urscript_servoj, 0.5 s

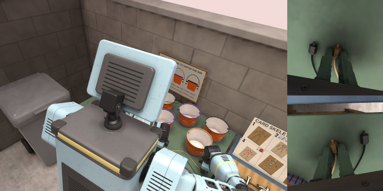R joints 60 66 -71 101 68 -72 125, 401 -402 12, 0 -1 -100, -100 -1 0, 12. L joints 72 -6 -87 71 58 -85 168, 398 -104 12, 0 0 -100, 100 1 0, 12. Torso joints 490. Base. Camera -300 -298 1081, 69 35 -64, 49 -87 5
servoj([1.0474, 1.1494, -1.2460, 1.7559, 1.1845, -1.2556, 2.1836]) # right
rq_move(226) # right
servoj([1.2640, -0.1021, -1.5235, 1.2338, 1.0203, -1.4835, 2.9305]) # left
rq_move(226) # left
set_torso([0.490])
set_base([0.000, 0.000, 0.0000])

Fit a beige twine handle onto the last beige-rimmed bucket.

servoj([1.0850, 1.1900, -1.2113, 1.8249, 1.2186, -1.3231, 2.1879]) # right
rq_move(254) # right
servoj([1.3057, -0.0930, -1.4809, 1.2971, 1.0524, -1.5603, 2.9372]) # left
rq_move(255) # left
set_base([0.000, 0.000, 0.0001])
